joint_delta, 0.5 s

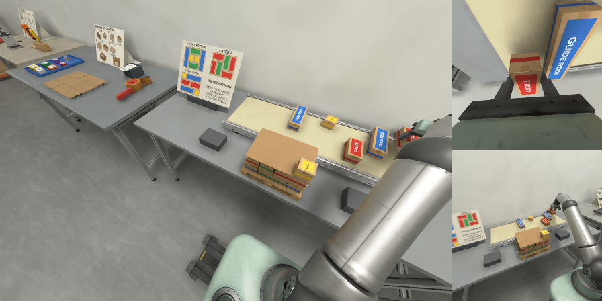R joints 11 51 -28 53 39 54 -35, 769 -271 85, 50 -4 -87, 9 100 0, 55. Torso joints 355. Base. Camera -1 188 549, 55 32 -78, 50 -86 0

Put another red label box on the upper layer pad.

R274344371772407387740491
